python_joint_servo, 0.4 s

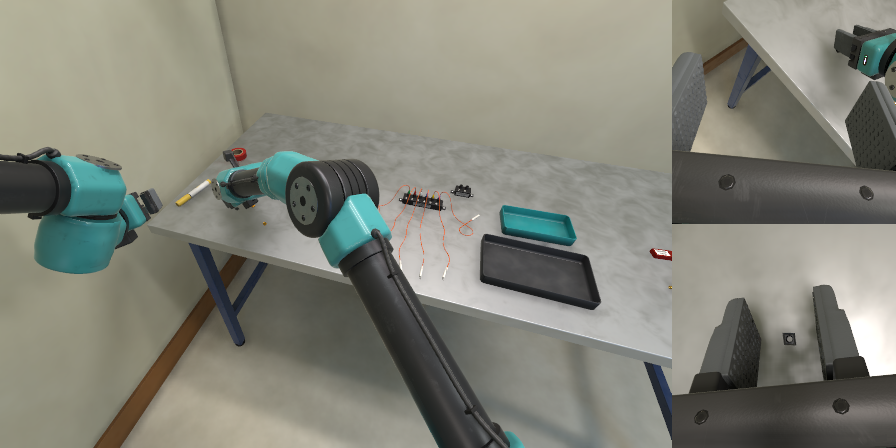R joints -25 69 63 -6 11 162, 844 152 44, 56 49 -67, 67 -75 1, 38. L joints -6 11 122 51 -27 132, 579 293 247, 88 10 -47, 21 -96 18, 94. Camera 51 -14 655, 71 -13 -69, -17 -98 0
right.servo_j([-0.434, 1.208, 1.093, -0.111, 0.191, 2.832])
right.gripper.move(0.038)
left.servo_j([-0.112, 0.196, 2.130, 0.891, -0.470, 2.298])
left.gripper.move(0.094)

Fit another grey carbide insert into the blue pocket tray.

right.servo_j([-0.429, 1.219, 1.091, -0.067, 0.184, 2.779])
right.gripper.move(0.035)
